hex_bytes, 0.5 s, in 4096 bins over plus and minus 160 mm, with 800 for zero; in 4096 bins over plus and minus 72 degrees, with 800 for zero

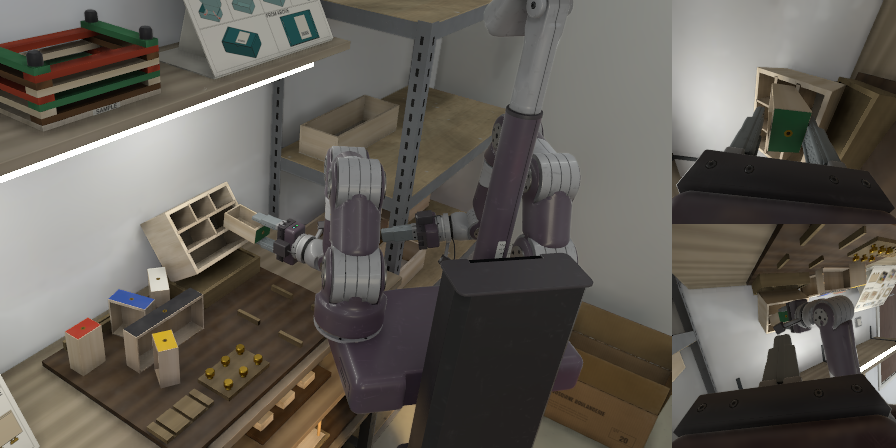R 191 834 1365, -97 25 5, -5 -1 -100, 0. L -121 856 1390, -84 0 54, 0 100 0, 52. Base. Camera 1042, 4 51 86, 100 -8 0

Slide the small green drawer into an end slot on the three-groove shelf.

800800800800800800FEE80580180E800800800CAB800800800
